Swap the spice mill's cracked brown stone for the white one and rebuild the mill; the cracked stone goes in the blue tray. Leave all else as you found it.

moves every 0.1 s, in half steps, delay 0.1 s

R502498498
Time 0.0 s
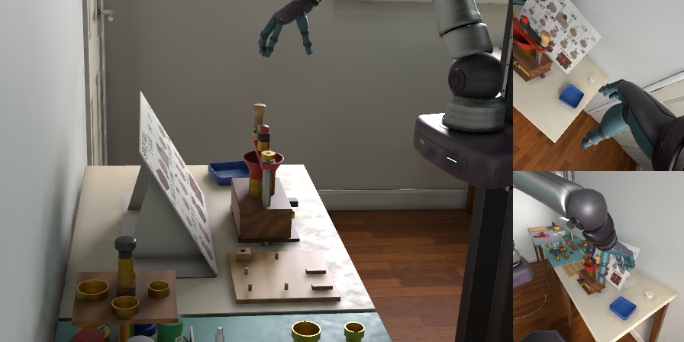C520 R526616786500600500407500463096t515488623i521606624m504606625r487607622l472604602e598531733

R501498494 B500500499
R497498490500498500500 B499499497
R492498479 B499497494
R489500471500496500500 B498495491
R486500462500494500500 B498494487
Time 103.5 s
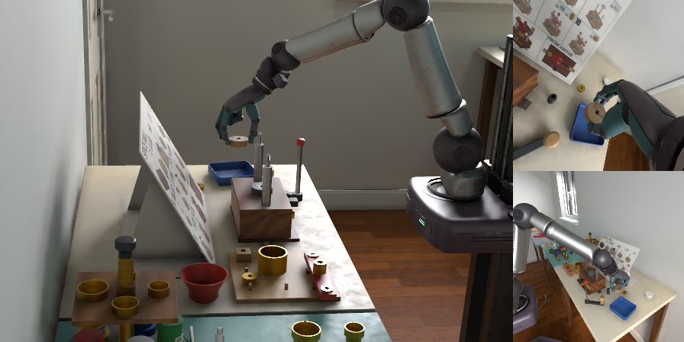C520 R496667756500600500401500487041t515517625i524573626m506573626r489543556l478542551e586573714

R488582555t500510498i500495499m500494498
R495564534t500509499i500496499m500495498e455530526
R498540516t500509499
R502520504t501513498i499495499m500494498
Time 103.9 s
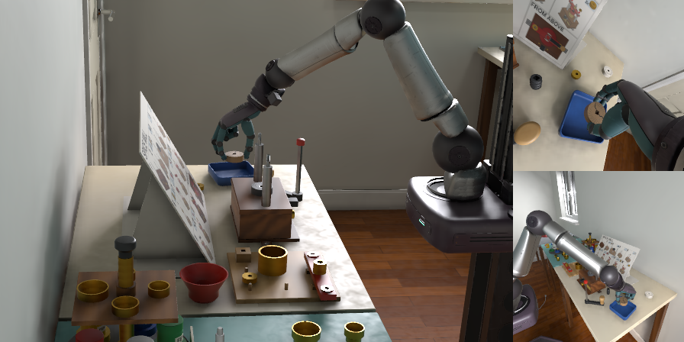C520 R494680765500600499401500487042t515516624i524573625m506573625r489543556l478542551e575580721

R502510500t501519497i499492499m500491498
Rt502523495i499491498m500490497
Rm500489497
Rt501519496m500490497
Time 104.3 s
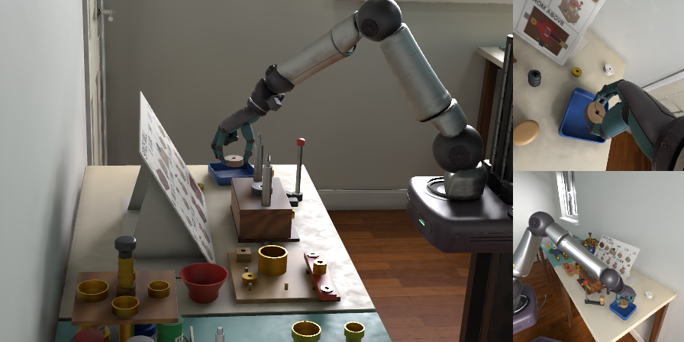C520 R494682766500600500401500487041t515517624i524573625m506573626r489543556l478542551e573581722

Rt501516497i499492498m500491497
Rt501515498i499493499
Rm499492498
Rt501517497
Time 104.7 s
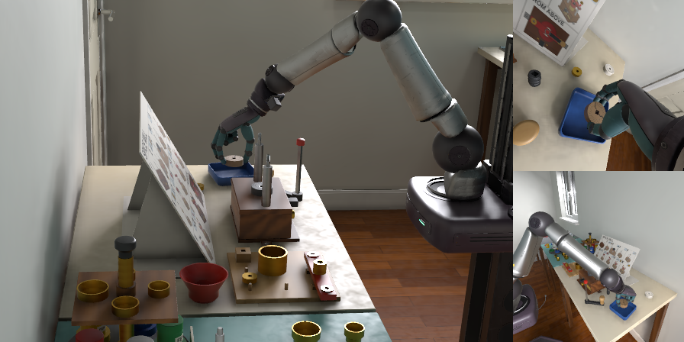C520 R494682766500600500401500487041t515517624i524573625m507573625r489543556l478542551e573581722

Rt501516497
hold
Rt501514498i499494499
R502506498t501512498m500493498
R502520498
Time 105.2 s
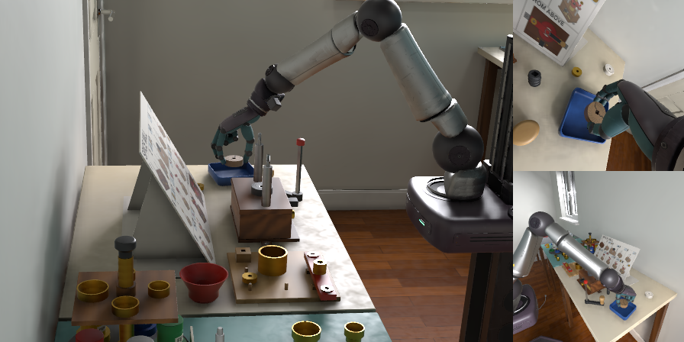C520 R494682766500600500401500487041t515517624i524573625m506573626r489543556l478542551e573581722

R504534496
R504542498t501514498
R502538498t501516498i499493499m500492498
R502528500
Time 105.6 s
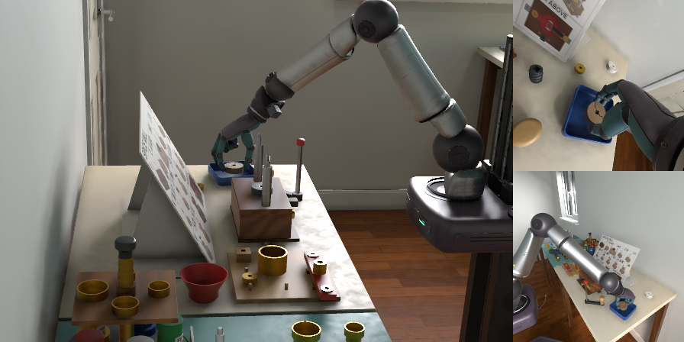C520 R494688765500600500401500487041t516517624i524573625m506573626r489543556l478542551e572582723

R502514500
R502506500t500514498
Rt500512498i499494499m500493498
R502502500t500510498i499495499m500494498
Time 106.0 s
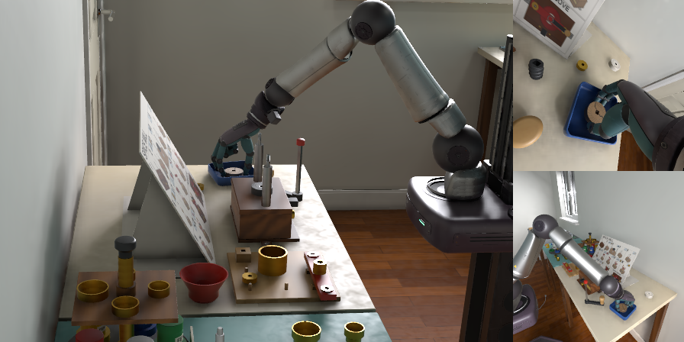C520 R494691765500600500401500487042t515517625i523573626m506573625r489543556l478542551e570584725

Rt500509499
Rt500510499
Rt501516498i500494499m500493499
Rt501522496i499491499m500490498
Rt501516497i499493499m500492498
Rt500505499i499498499m500497499
R502500500t500498500i500501500m500501500
R502496500t500496500i500503500m500503500
R502490500t500495500i500505500m500505500
R502480498t500492500i500510500m500510500r500498503l501498503
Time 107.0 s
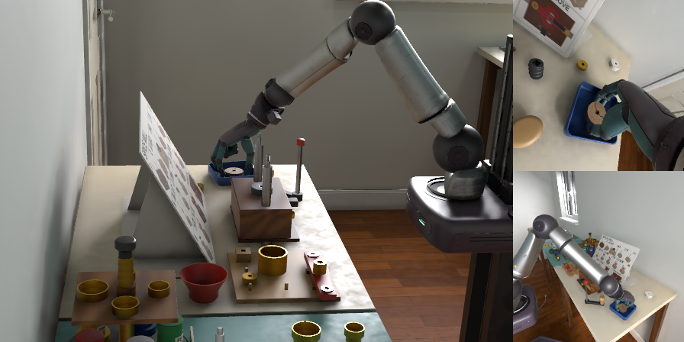C520 R494691766500600500401500487046t515514624i523575626m506575626r489543556l478542551e570584725

R498468500t500496500i500508500m500508500r500499503l500499503
R486456501500506500500r500498506l501498505
R468448503500514500500t500501500r500499503l500500503
R435454504500526500500r500500502l500500503
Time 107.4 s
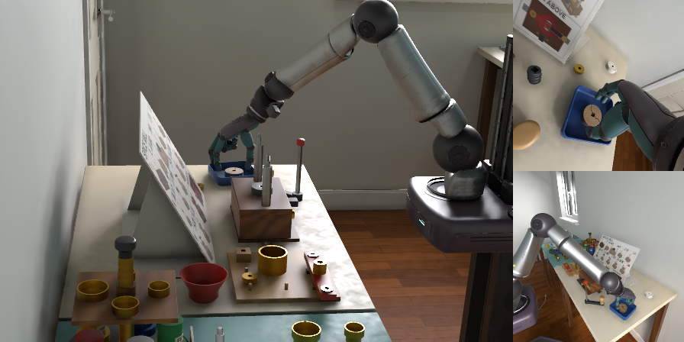C520 R493685766500600500401500488060t515509624i523584626m506584626r490541561l478540556e572582723

R405466500500534500500r500500502l500500502
R380484498500532500500e432558459
R368496493502526500500r500500502l501500501
R364506488502516500500r500500502l501500501
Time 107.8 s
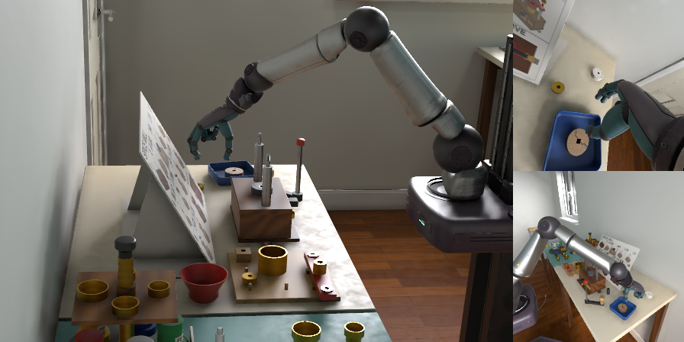C520 R477680766500600499400501506059t515510624i523584626m506584626r490541563l478540558e566586718

R365510486502512500500
R371512487
R379514486500504502500r500499501l500499501
R401512488
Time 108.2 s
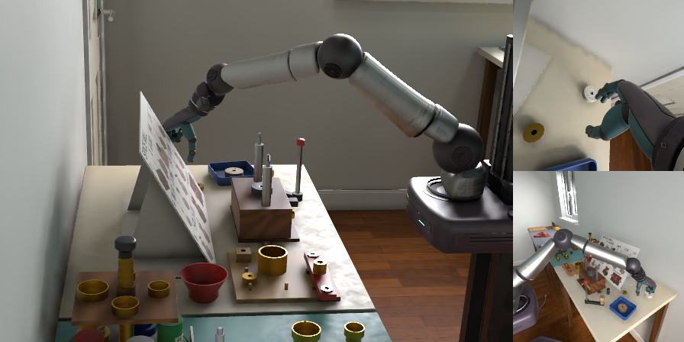C520 R455682764501600500401501512059t515510624i523584626m506584626r490541565l478540559e553601715

R425510490
R456514494
R480518496
R496518500e492518497
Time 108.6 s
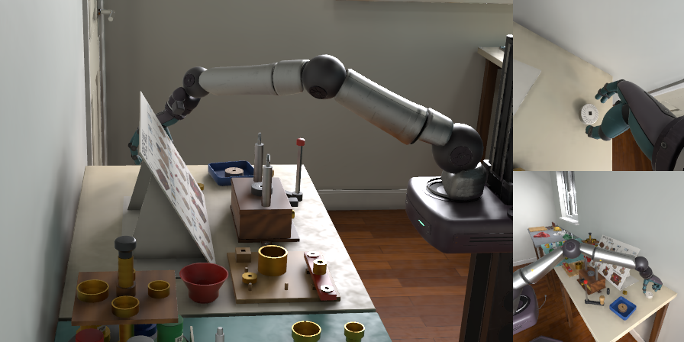C520 R442685762501600500401501512059t515510624i523584626m506584626r490540566l478539560e545614718

R502512500
hold
hold
hold
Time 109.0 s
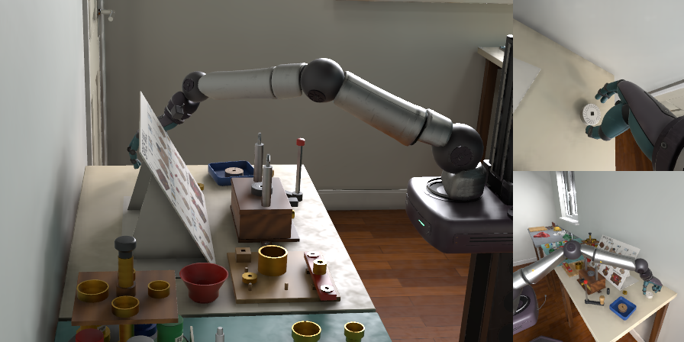C520 R442687762500600500401500513059t515510624i523584626m506584626r490540566l478539560e544616718

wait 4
R500498498
hold
hold
hold
R506514499500508500500
R506526499500516500500
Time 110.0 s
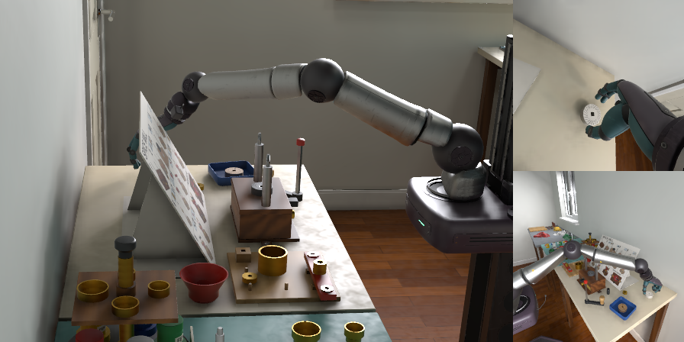C520 R442687762500600500401500513059t515510624i523584626m506584626r490540566l478539560e544616718

R506530497
R504522498
hold
hold
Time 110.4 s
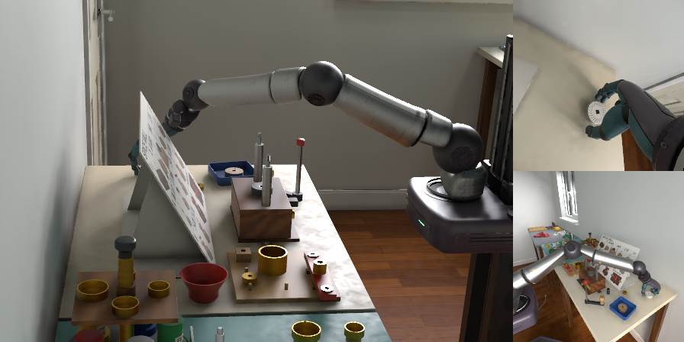C520 R442692761500600500402500519059t515510624i523584626m506584626r490540566l478539560e544617715

hold
hold
Rt500511500i500489500m500489500
Rt501515499i500493500m500493499r500500499l501501499
Rt500503500i500497500m500496500r500500501l501500500
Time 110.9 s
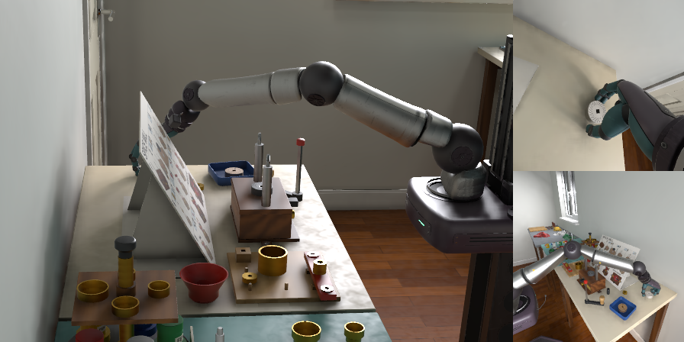C520 R443692761500600500402500519049t515515625i523578626m506579626r490540566l478539560e544617715

Rt499500500i500498500m500498500r500500501
Rt501522494i499485497m500486496r500500499l500500499
Rt504545482i498474493m500476491r500500497l500500497
Rt507554472i497471490m499472488l501500497
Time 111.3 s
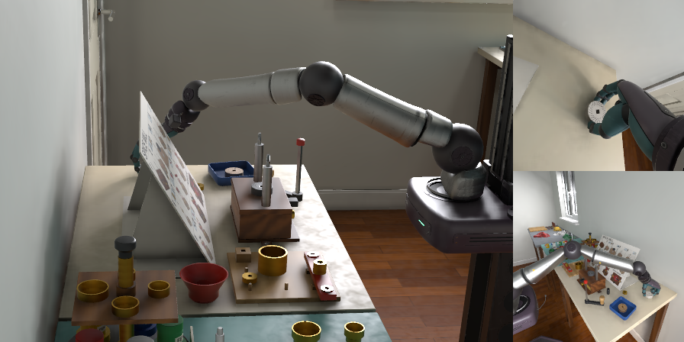C520 R443692761500600500402500519040t515519624i524574625m506575625r490540565l479539559e544617715

Rt506548478i497475492m499476490r500500497l501501497
Rt505542483i497476493m500477492r500500497
Rt503534488i498480495m501481494l501500498
Rt502527492i499484497m501485496r500500497l500500498
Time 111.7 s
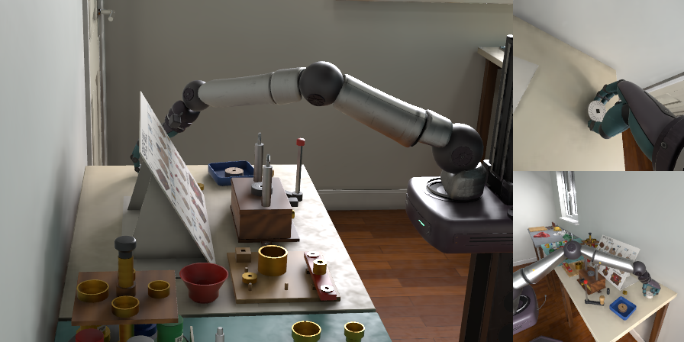C520 R443692761500600500402500519039t515521624i524574625m506575625r490540561l479540556e544617715

Rt501519496i499488498m500489498l500500498
Rt501512498i499492499m500493499r500501497l500500498
Rt500509499i498494499m500494499r500501497l500501498
Rt500507499i499496499m500496499
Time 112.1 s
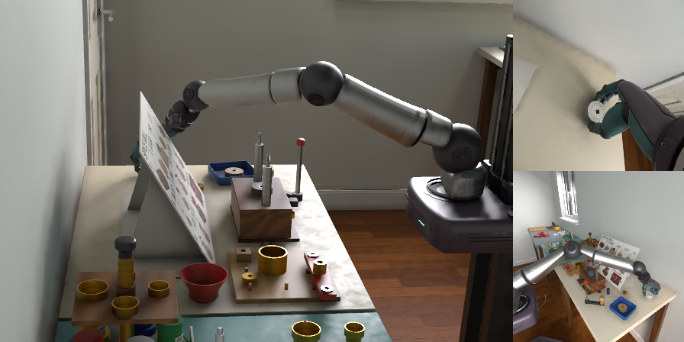C520 R443692761500600500402500519041t515518624i524574625m506575625r490540558l479540553e544617715

R502496500t501506499i499497499m500497499r500502499l500501499
R502492500t501509499m500496499r500501501l500501500
R502484500t501514498i499494500m500494499
R504476500t501521495i499490498m500490497
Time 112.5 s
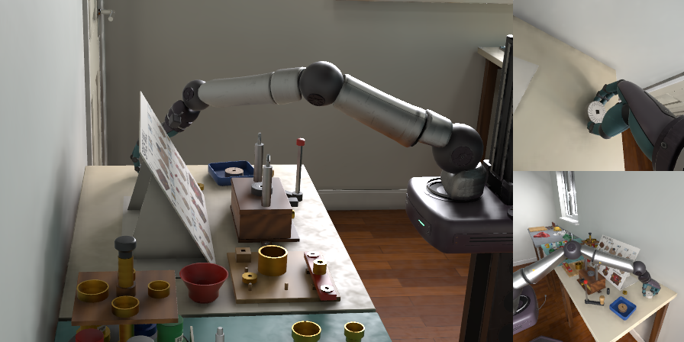C520 R443691761501600500402501519042t515518624i524574625m506575625r490542558l478541552e544617715

R518470500t502527493i498486497m500487496r500501499
R536466498500498500500t502523494i499487497m500488496l500500499
R561454490500492500500t502521495i499489498m500489497
R581440478500486500500t501519496i499490498m500490497r499501499
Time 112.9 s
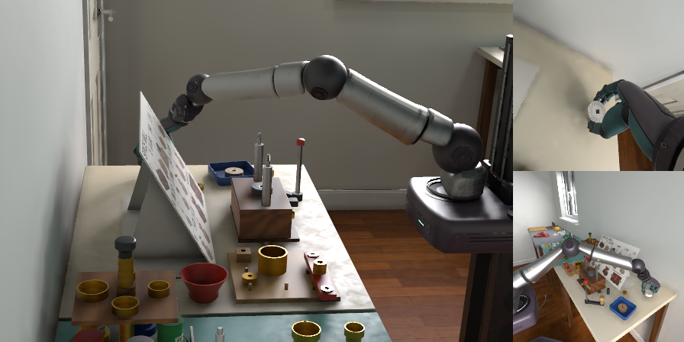C520 R447686761500600500402500518040t515519624i524574625m506575625r490543557l478541551e547610714

R592428463500476500500t501517497m500491498e569398477
R598422450500468500500t501516497i498492499m500492498e579398478
R595420435500462500500t501515497m500493498
R592418427498458500500t501514498i499493499
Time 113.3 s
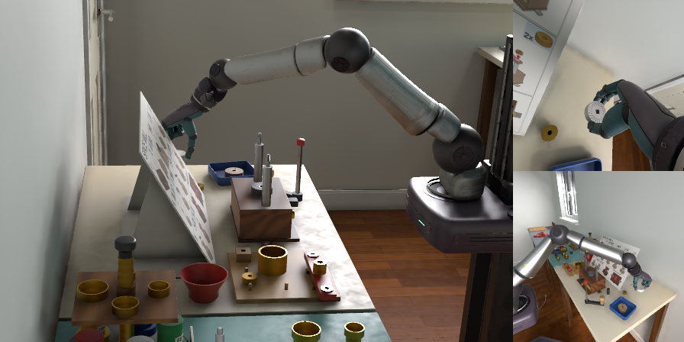C520 R462674754500600501400500503041t515519624i524574626m506575625r489543556l478541551e560593710

R588418421498456498500t501513498
R585418418498452498500m500494499r500500499
R581420414500450498500t501513498
R579420412500450500500i499494499
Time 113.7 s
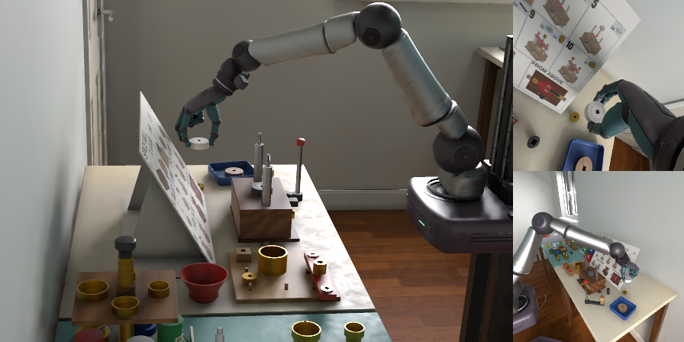C520 R475662742500600500402500480041t515518624i524574626m506575625r489543556l478541551e571583709

R576422407500448500500t501512498
R576422407500448500500
R574426403498446498500t501511498e571466493
R576430401498446498500
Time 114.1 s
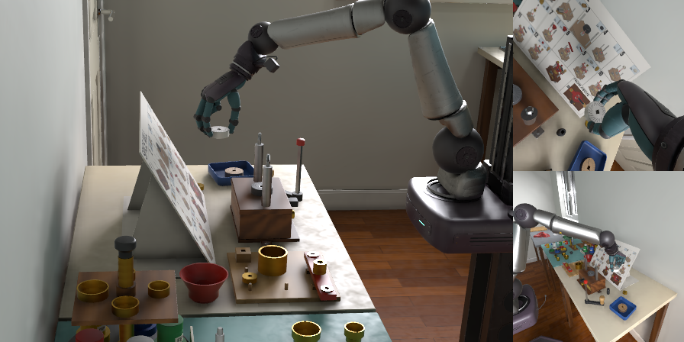C520 R489648725499600500414500449041t515518624i524574626m506575626r490543556l478541551e589572709

R579440397498444498500
R581454396500442498500t501514498i499493499
R579478397500442498500t501516497i499492499m500493498
R574506403500446500500
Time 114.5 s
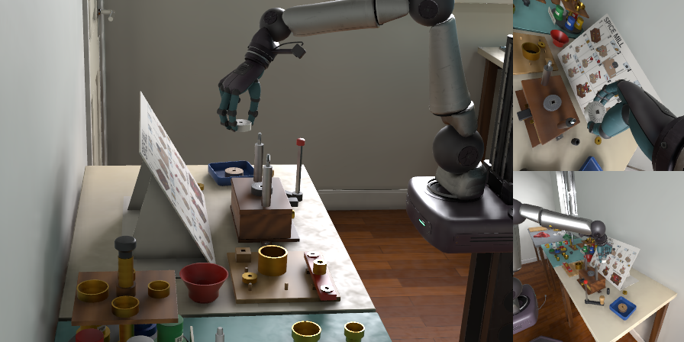C520 R500640710500600500432500427041t515518624i524574626m506575626r490543556l478541551e598569708

R563546418498454500500
R551578437498464500500t501514497
R534600459498476498500t501513498i498493498m501494498
R521608476500486498500t501512498
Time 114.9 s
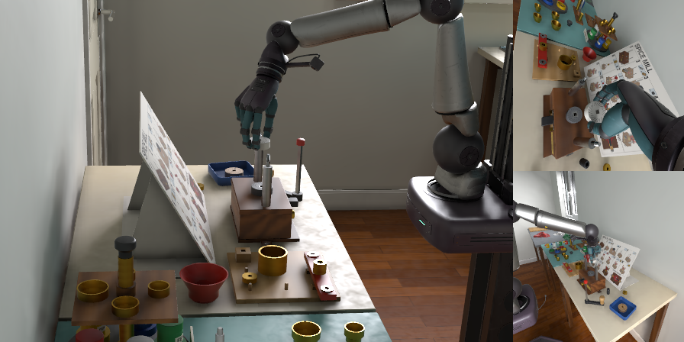C520 R510648696500600500453500412041t515518624i524574626m506575626r490543556l478541551e602568708

R511594491500494500500i499494499
R506572499t501516497i499492499m500493498
R504542502t501521495i499489498m500490497e481508490
R502522500t501522495
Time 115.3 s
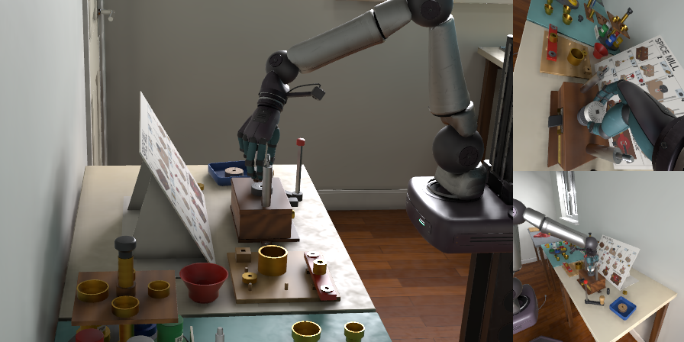C520 R512664694500600500457500410041t516519624i524574626m506575625r490543556l478541551e596569707

Rt501520496
Rt501519496i498490498
R502498502t501517497i498491498m500491498
Rm500492498
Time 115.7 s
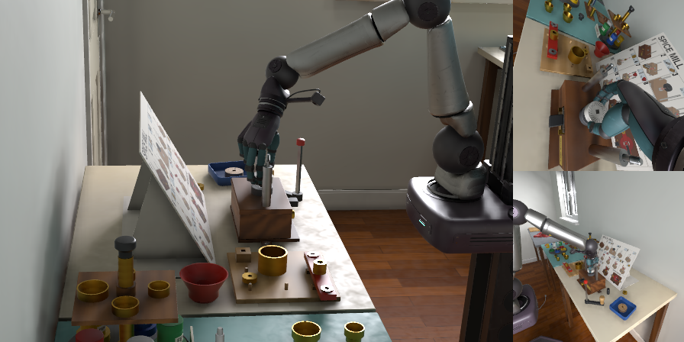C520 R512665694500600500457500410040t515519624i524574625m506575625r490543556l478541551e595570706

Rt501516497
Ri499492499
hold
hold
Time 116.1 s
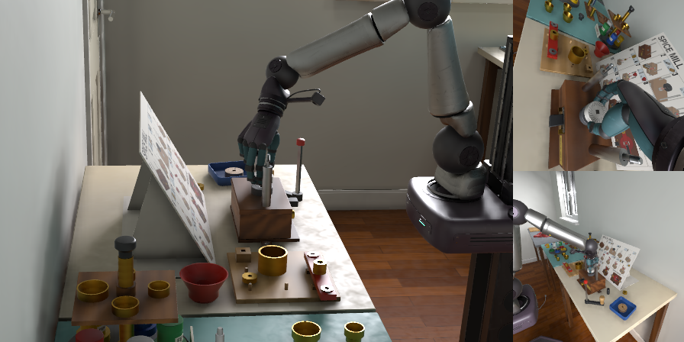C520 R512665694500600500457500410041t515518624i524574625m506575625r490543556l478541551e595570706

R502502500500498500500t501514498i499493499m500493499
R500508500500496500500t501512498m500494499
R500512500t501511499i499494499m500495499
R500514500t501510499i499495499
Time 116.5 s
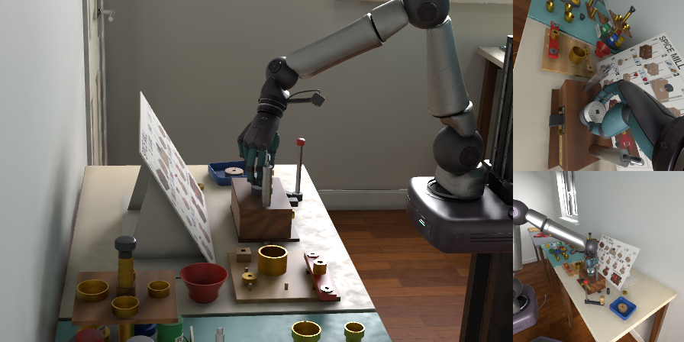C520 R512667694500600500458500409041t515518624i524574626m506575626r490543556l478541551e594570706

R502510502
R502506502t501509498
R502502502m500496498
Rt500509499i499496499m500496499
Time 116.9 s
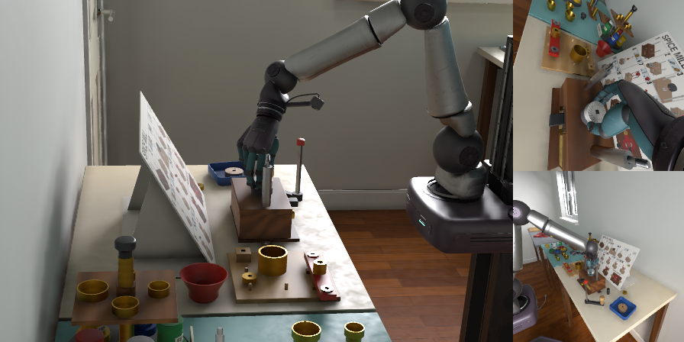C520 R512668694500600500458500409042t516518624i524574626m506575626r490543556l478541551e594571706

Rt500509499
Rr500500501
hold
Rl501500501
Rt500508499
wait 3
R502500502
hold
hold
R502502502t500504500i500498500m500498500
Rt501500500i500500501m500499500
Rt500498500i500502500m500502500
R502500502t500496500i500504500m500504500
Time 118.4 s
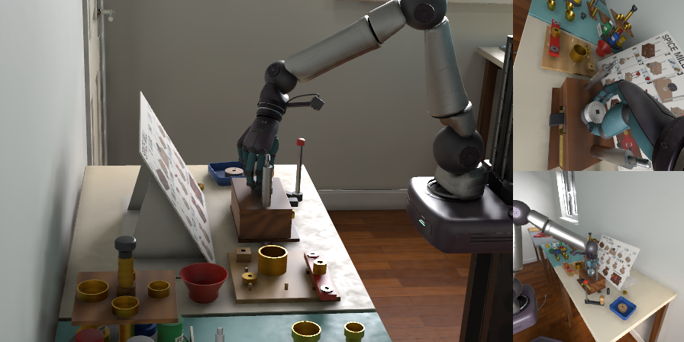C520 R512668694500600500458500409043t515517625i524575626m506575626r490543557l478541552e593571706

Rt500490500i500511500m500511500r500500502l500500502
Rt500480500i500521500m500521500r500498504l501498503
Rt500483500r500497506l500499503
Rr500498505
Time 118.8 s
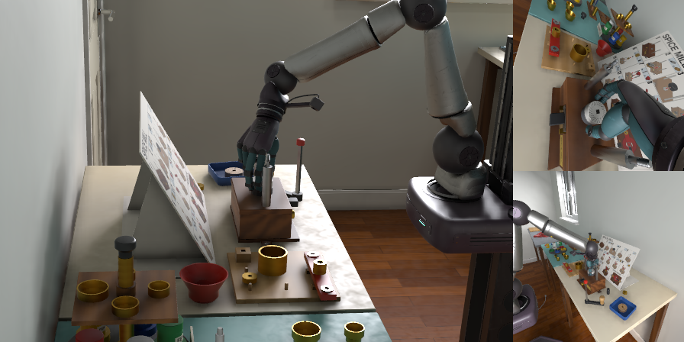C520 R512668694500600500458500409074t515502625i524591626m506591626r490542560l479540554e593571706

Rr500501503l501498503
Rr500500502l501498503
Rr500500502l501499503
hold
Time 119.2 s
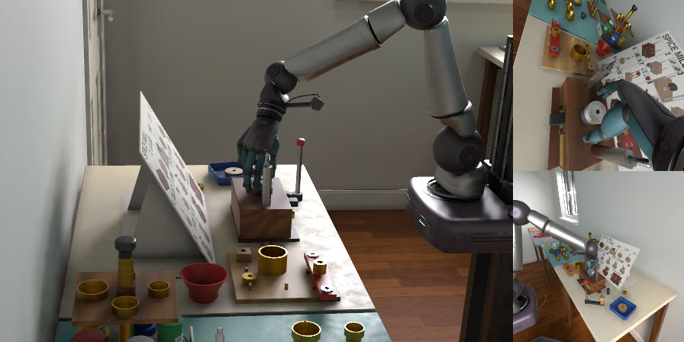C520 R512668694500600500458500409087t515496625i524597626m506598626r490541564l479538558e593571706

R502494500
R502492500l500501501
R502482502
R502474502l500500501
R502460502
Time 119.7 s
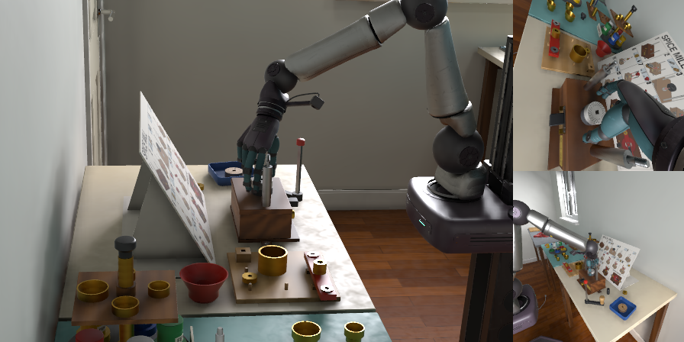C520 R512667694500600500458500409087t515496625i524597626m506598626r490541566l479539559e594570706

R502448500
R502426496
R503402490500504500500
R502390476500512500500
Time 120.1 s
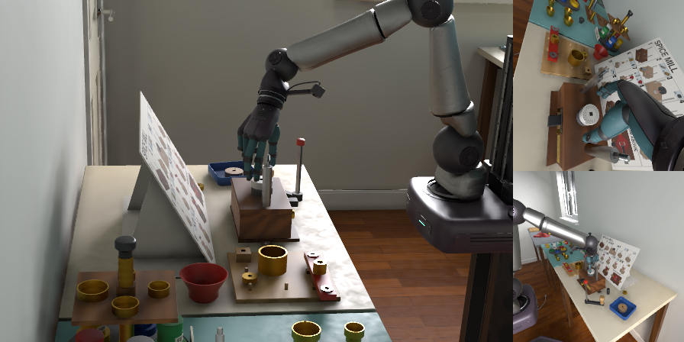C520 R512660694500600500458500409087t515496625i524597626m506598626r490541566l478539560e598569707

R506398456500522500500
R509430433500534500500
R509468406500546500500
R511508389500554500500
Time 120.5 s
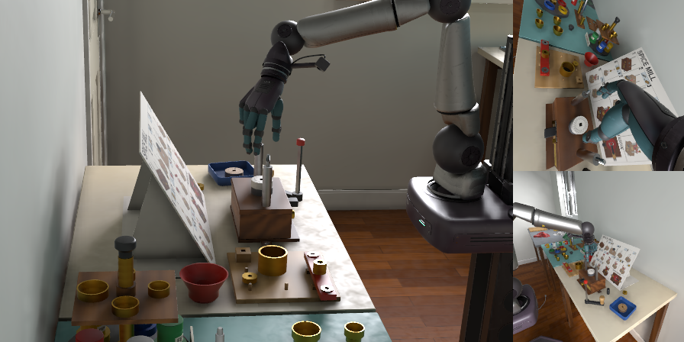C520 R513642686500600501446501416087t515496625i524597626m506598626r490541566l478539560e610566708

R512538379498558502500
R514558379498560502500
R514572381500560502500
R514578383500558500500
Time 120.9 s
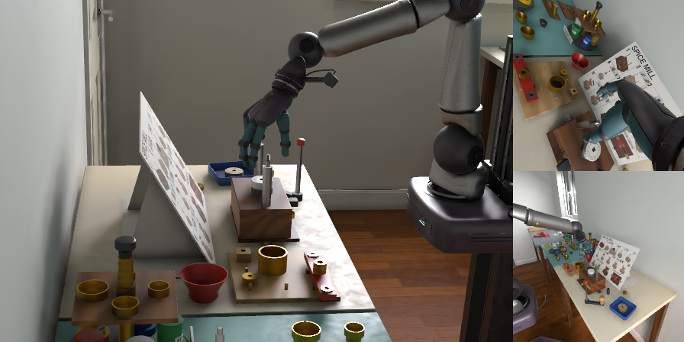C520 R514647669501600500424501435087t515496625i524597626m506598626r490541566l478539560e613566707

R514582385500556500500e485516410
R513584387498554502500e492526381
R513586393498552502500
R511582407498546504500
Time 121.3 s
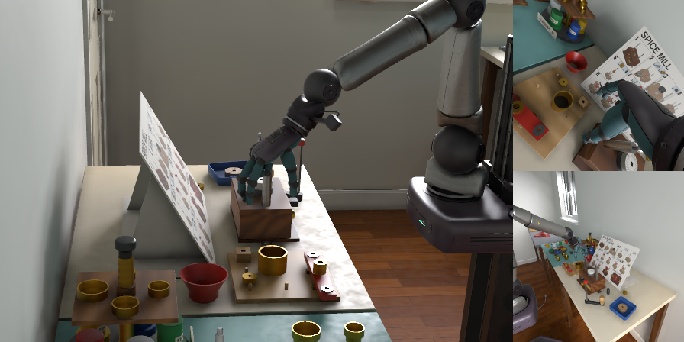C520 R516663647501600501406501466087t515496625i524597626m506598626r490541566l478539560e611569689

R509574427500538502500
R507560452500526502500
R504544476
R501530494
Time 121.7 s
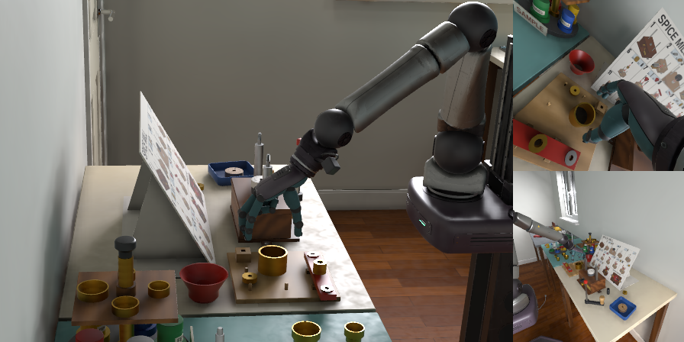C520 R517674636500600501401500485087t515496625i524597626m506598626r490541566l478539560e613575674

R502518500
R502510502
hold
hold
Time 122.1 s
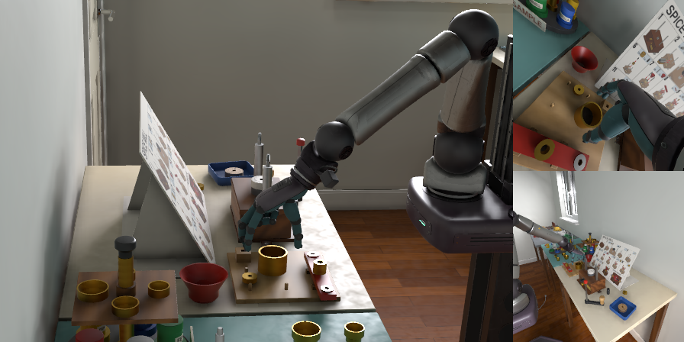C520 R517678634500600500401500487087t515496625i524597626m506598626r490541566l478539560e612578670

hold
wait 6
R504512502t500511500i500489500m500489500
R506524503
R506530503t500510500i500490500m500489500
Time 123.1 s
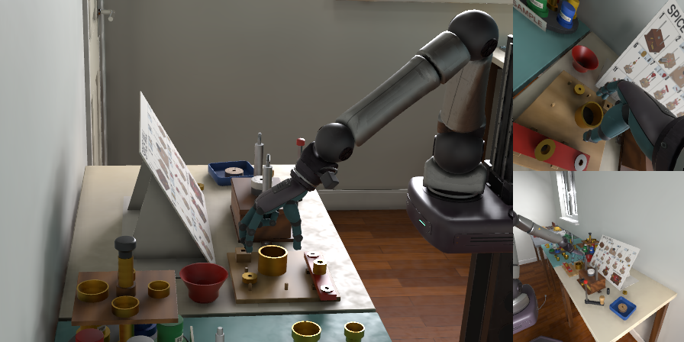C520 R518680634500600500401500487075t515501625i524591626m506592626r490541566l478539560e612578670

R504522502t500510500i500490500m500488500
Rt500510500i500491500m500495500
Ri500496500m500495500
Rt500498500m500499500
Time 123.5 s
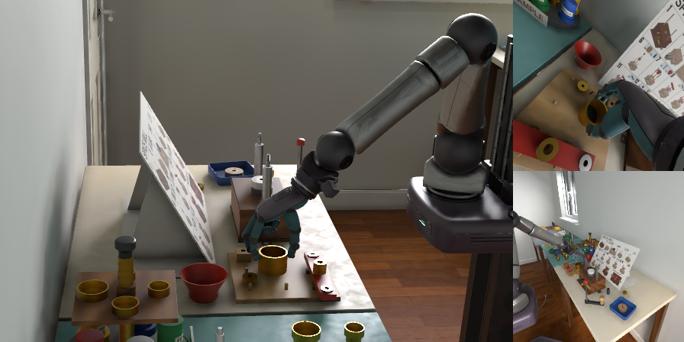C520 R518683634500600500401500487054t516512625i524581626m506581626r490541566l478539560e611579668

Rt501520497i499489498m500487497r500500499l501500499
Rt503543487i498476495m500477493r500500497l501500497
Rt506558474i497469491m499470488
Rt505553478i497473493m499473490r500500497l501500497
Rt504549481m500473491r500500497l501501497
R502496502t503541487i498477495m501477493
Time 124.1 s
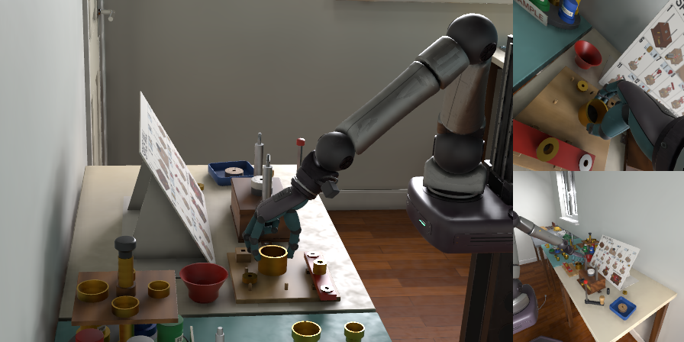C520 R518683634500600500401500487049t516515625i523579625m505579625r490541562l479539556e611579668

R502494502t502533491i499481497m501481495r500500497l500500498
R502488502t501525495i499485498m500485497l500500498
R502480502t500517497i499490499m500489498r500501497l500500498
R500460504t499510499i499493500m500492499l500501498
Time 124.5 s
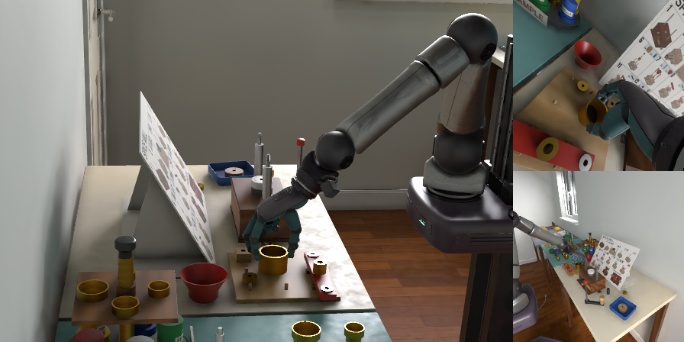C520 R518683635500600500401500487050t516514625i524578625m506579625r490540559l479539554e611579668

R502434504t499508499i499495500m500494499r500501497l500501498
R501404508t500507499i500496499m500495499r500501499l500501499
R500384516t501509499l500501500
R497372528t501514499i499494499m500493498
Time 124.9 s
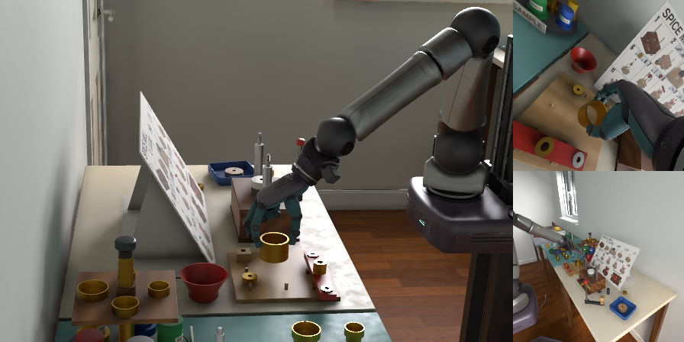C520 R518674635500600500401500487052t515511624i524578626m506578626r490542557l478541551e614576673

R496370540t502523497i499490499m500489497r500500501l500500501
R496374556t502533493i498485498m499484496
R495382572t503535492i498484497m499483495r499501500
R493392588t502531493i498485497m500484495r499501499l500501499
